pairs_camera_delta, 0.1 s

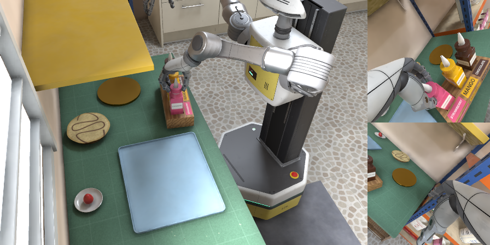R -103 -512 1561, 0 70 71, -90 32 -31, 104, tips 9 -10 133, 25 112 135, 7 113 135, -11 113 131. L -28 -135 1289, 1 71 70, 97 18 -19, 40, tips 14 -22 134, 25 -78 135, 6 -79 136, -11 -73 131. Base. Camera 1815, 0 -70 -71

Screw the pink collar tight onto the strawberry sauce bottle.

R: position x=+0 y=+0 z=+1 rotation rx=+0.1 ry=+0.1 rz=+0.0 | L: position x=+0 y=+0 z=+0 rotation rx=+1.1 ry=+18.3 rz=+18.5 grip=-4 thumb thumb_x=+0 thumb_y=-2 thumb_z=+0 index index_x=+0 index_y=+2 index_z=+0 middle middle_x=+0 middle_y=+2 middle_z=+0 | base forward=+0 left=+0 turn_left=+0.0
